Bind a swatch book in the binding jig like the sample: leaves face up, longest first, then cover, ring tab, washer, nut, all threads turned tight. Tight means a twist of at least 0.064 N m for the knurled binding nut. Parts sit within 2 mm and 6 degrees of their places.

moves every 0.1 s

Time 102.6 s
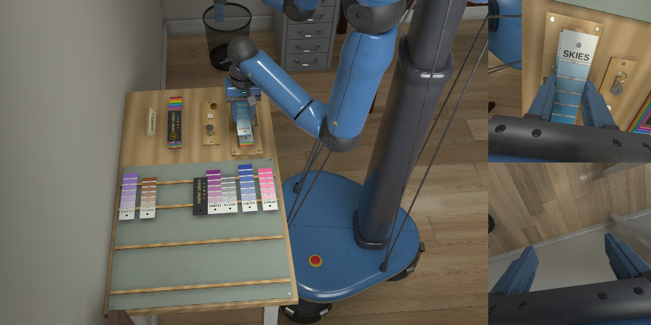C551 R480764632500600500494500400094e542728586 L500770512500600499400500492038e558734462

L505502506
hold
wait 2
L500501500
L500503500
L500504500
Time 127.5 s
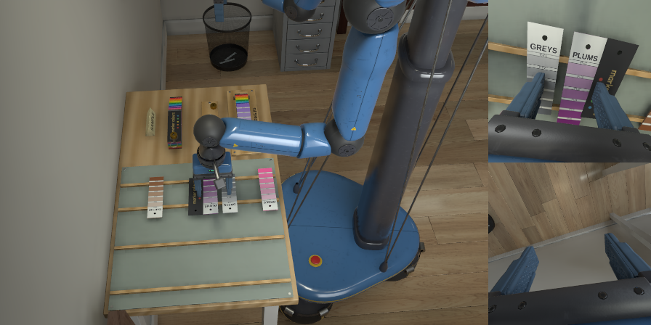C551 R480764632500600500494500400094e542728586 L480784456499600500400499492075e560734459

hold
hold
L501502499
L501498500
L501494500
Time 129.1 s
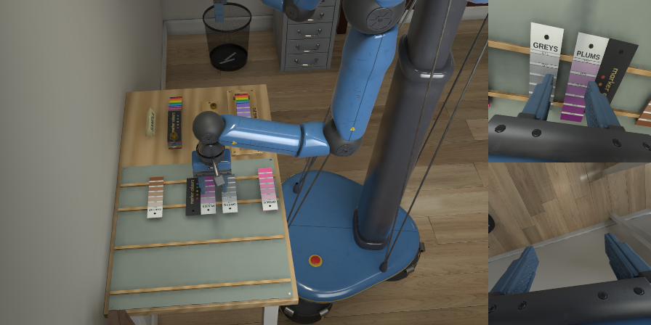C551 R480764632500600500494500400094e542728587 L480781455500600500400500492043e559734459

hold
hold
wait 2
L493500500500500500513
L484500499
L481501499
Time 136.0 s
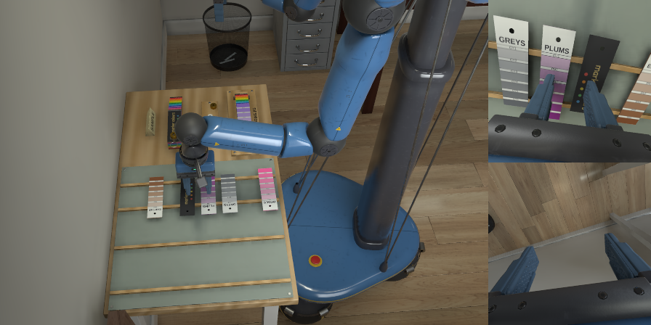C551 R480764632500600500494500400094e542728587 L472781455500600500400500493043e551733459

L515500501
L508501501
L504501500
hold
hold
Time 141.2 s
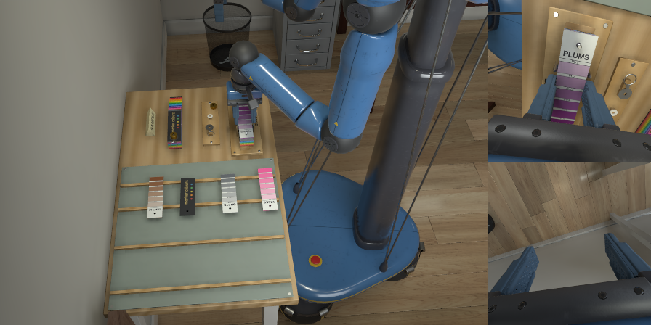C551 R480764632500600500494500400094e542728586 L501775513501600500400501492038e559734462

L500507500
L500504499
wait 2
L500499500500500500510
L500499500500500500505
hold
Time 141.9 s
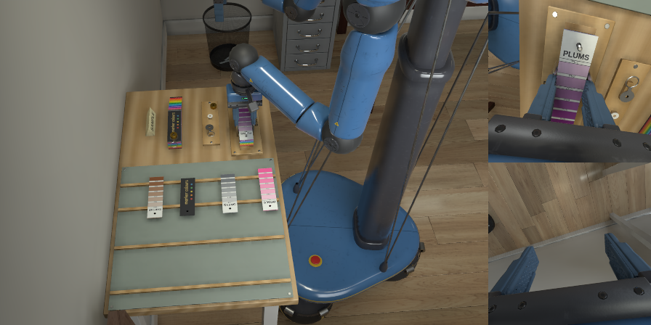C551 R480764632500600500494500400094e542728587 L501777513501600500400501492038e559734461

hold
hold
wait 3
L501489499
L502479495
L505483480
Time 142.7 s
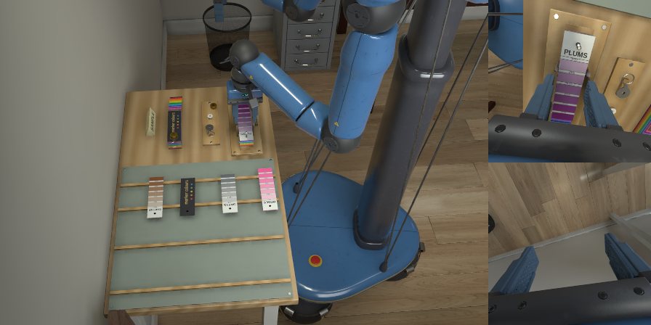C551 R480764632500600500494500400094e542728586 L501772512500600500400500492043e559734461

L509492463
L513498453
L514502448
L514504447
L514505448
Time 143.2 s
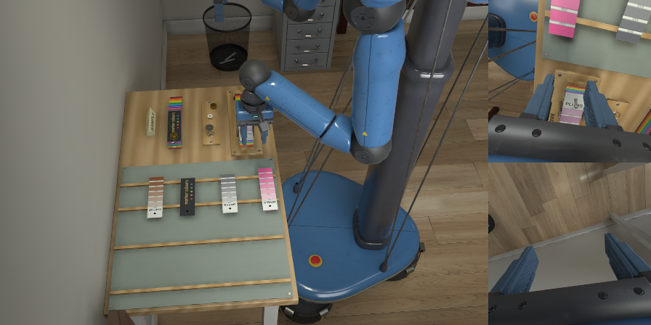C551 R480764632500600500494500400094e542728586 L508771486501600500400501492043e577732452

L513505448
L513506450
L511510457
L509514465
L506515476
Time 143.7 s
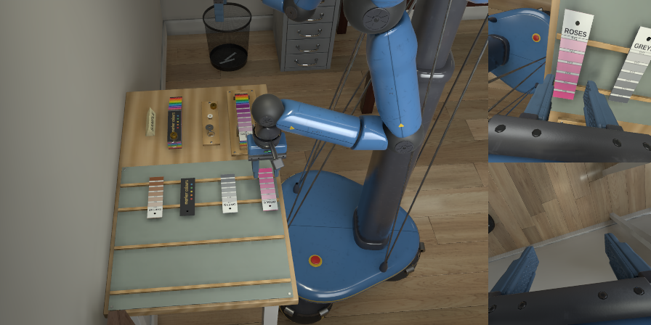C551 R480764632500600500494500400094e542728587 L515775462500600501400500492043e594728458

L503512486
L501507494
L500502498
hold
hold
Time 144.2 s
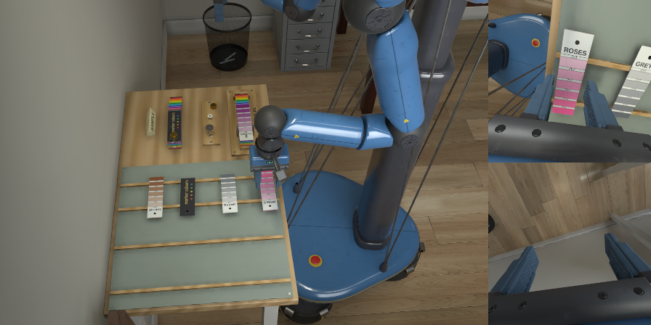C551 R480764632500600500494500400094e542728587 L516779458500600500400500492043e595727460

L500505500
L501510500
L501511500
L500510500
L500507500
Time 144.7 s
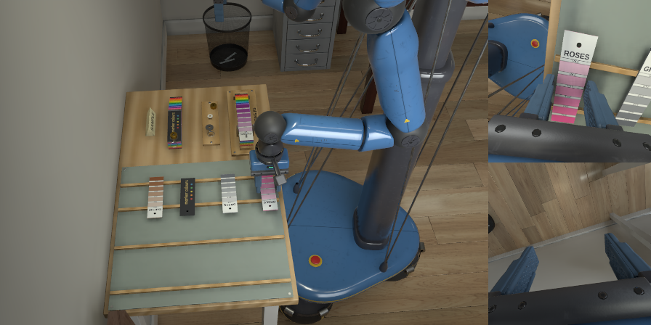C551 R480764632500600500494500400094e542728586 L516784458500600500400500492043e596727460

L500504500
hold
hold
L500500500500500500491
hold
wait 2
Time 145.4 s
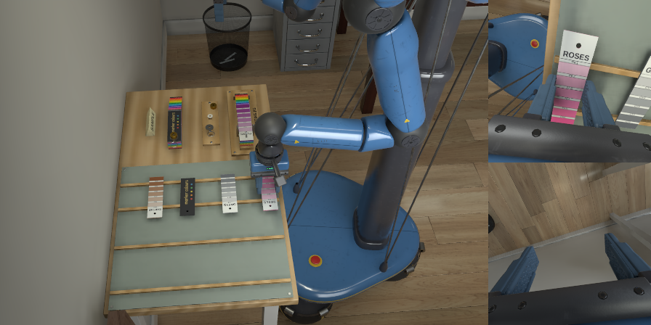C551 R480764632500600500494500400094e542728586 L516785458500600500400500492038e596727460

hold
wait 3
L500492501
L499483503
L497477510
L495474519
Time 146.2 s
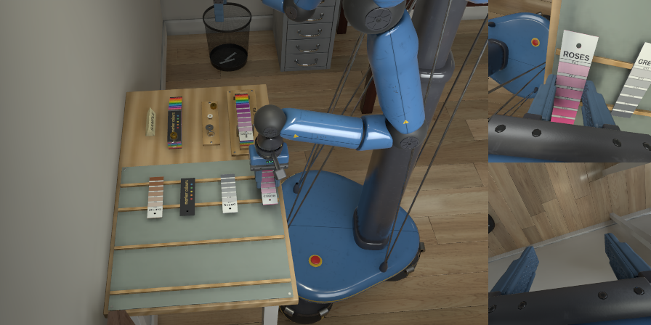C551 R480764632500600500494500400094e542728586 L515778460500600500400500491038e595728458

L492475530
L490481538
L489489543
L488496546
L488499547
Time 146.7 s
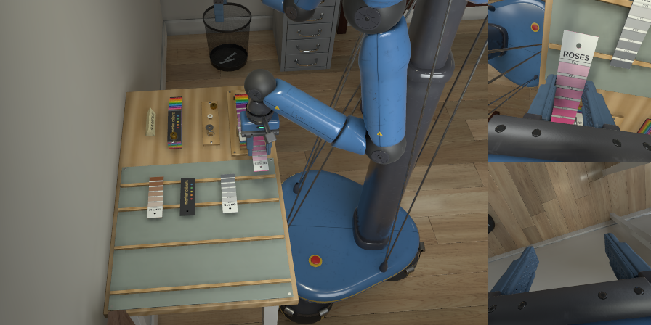C551 R480764632500600500494500400094e542728586 L509769481500600499400500492038e580732451

L488500547
L488500547
L488501546
L489502539501501500500
L491503531
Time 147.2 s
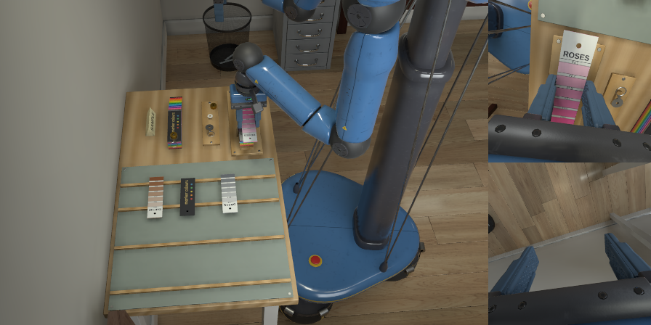C551 R480764632500600500494500400094e542728586 L503770506500600499400500492038e562734459

L494503522
L496502513
L498501506
hold
hold
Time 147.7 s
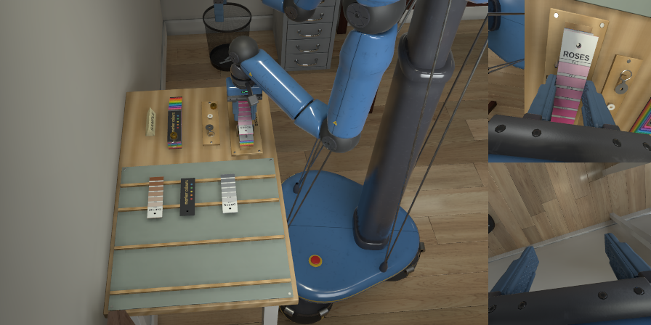C551 R480764632500600500494500400094e542728586 L501771513500600500400500493038e558734462

hold
L501501500500499500500
L501502500
L500503499
L500505499
L501508500
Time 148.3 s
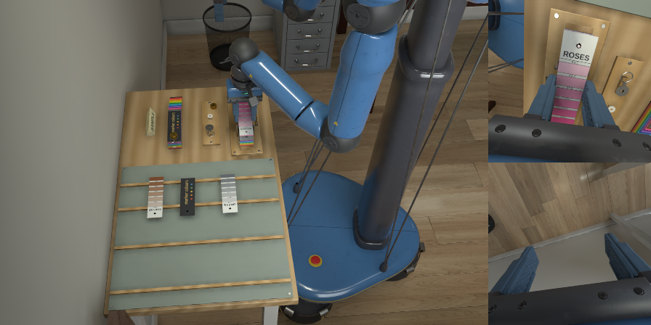C551 R480764632500600500494500400094e542728587 L501772512500600500400500492038e559734462

L501509500
L500508500
L500506500
L500504500
hold
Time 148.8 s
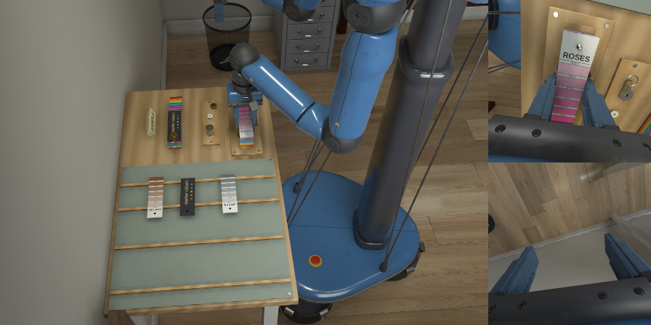C551 R480764632500600500494500400094e542728586 L501776513500600500400500492038e559734461

hold
hold
L500500500499500500510
L500500500499500500505
hold
hold
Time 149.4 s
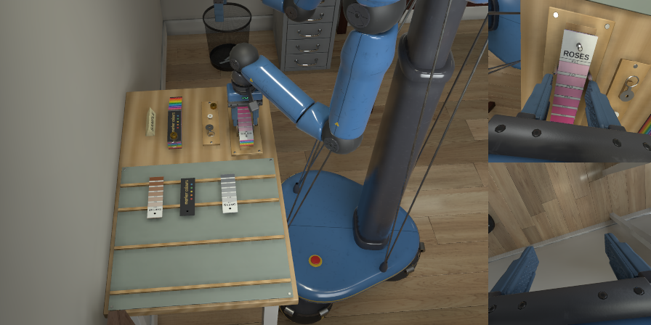C551 R480764632500600500494500400094e542728586 L501776513501600500400501492048e559734461

L500500500
hold
hold
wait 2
L499489499
L497480496
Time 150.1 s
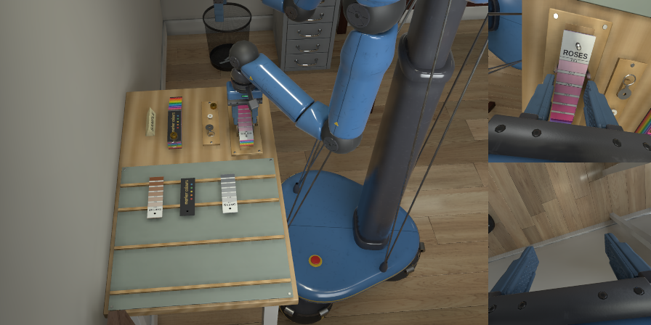C551 R480764632500600500494500400094e542728587 L500773512500600500400500492043e559734461

L486484487
L475492476
L469498469
L466501467
L465502466
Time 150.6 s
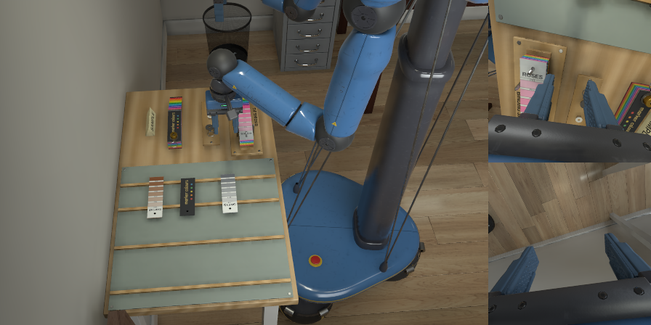C551 R480764632500600500494500400094e542728587 L486770497501600500400501492043e555734463

L465502465
L465502465
L465502466
L465503466
L464503466
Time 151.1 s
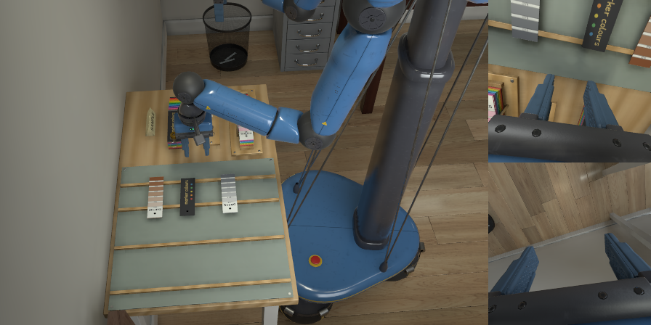C551 R480764632500600500494500400094e542728587 L466772477501600500400501492043e544732463

L464502465500501501500
L465502466
L465503466
L466504467499500500500
L471509472
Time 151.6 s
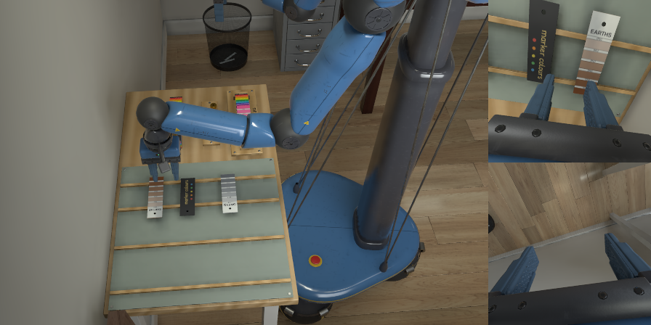C551 R480764632500600500494500400094e542728586 L447774458501600500400501493043e528727459

L478513478
L486513486
L492510492
L497505496
L499501499
